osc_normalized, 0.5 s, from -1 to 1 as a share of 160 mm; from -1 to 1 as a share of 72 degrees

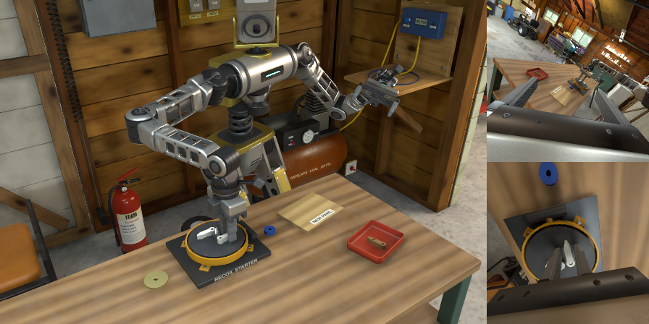R 382 -497 64, 0 0 -100, 97 -25 0, 24. L 431 108 236, 28 -96 -7, -90 -29 32, 110. Base. Camera 1015 -1079 745, -61 62 -49, 73 69 -4

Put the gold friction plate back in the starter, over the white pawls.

[-0.017, -0.039, 0.338, 0.011, -0.007, -0.056, -0.17, 0.000, 0.000, 0.000, 0.000, 0.000, 0.000, -1.00, 0.000, 0.000, 0.000]
